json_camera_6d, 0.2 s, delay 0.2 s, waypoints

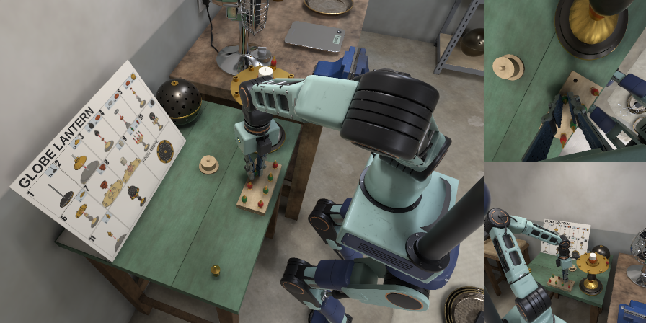R 36 26 936, 1 61 79, 91 -34 25, 15. Camera 799, 0 -61 -79
{"arm": {"position": [0.036, 0.026, 0.936], "rotation": [-0.421, -0.714, 0.559, 0.907, -0.335, 0.255], "gripper": 0.015}}

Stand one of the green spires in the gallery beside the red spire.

{"arm": {"position": [0.036, 0.016, 0.923], "rotation": [-0.422, -0.722, 0.548, 0.907, -0.332, 0.260], "gripper": 0.012}}
